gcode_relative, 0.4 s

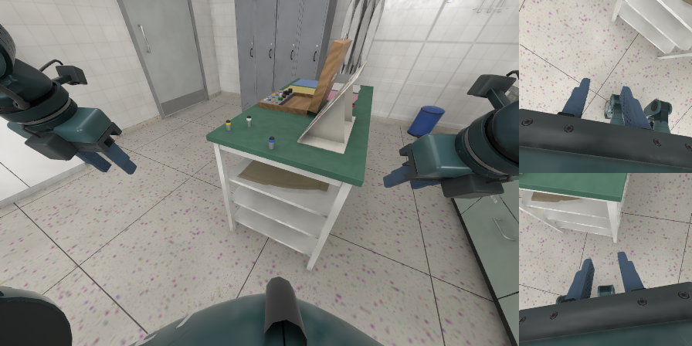R 363 -225 974, 52 0 -85, 1 -100 1, 36. L 353 316 974, 30 1 -96, 0 -100 -1, 45. Base. Head 6 40. Camera 114 9 1182, 76 7 -64, 10 -100 0

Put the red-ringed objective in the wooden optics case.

M100 (base) 2.7 -63.5 5.1
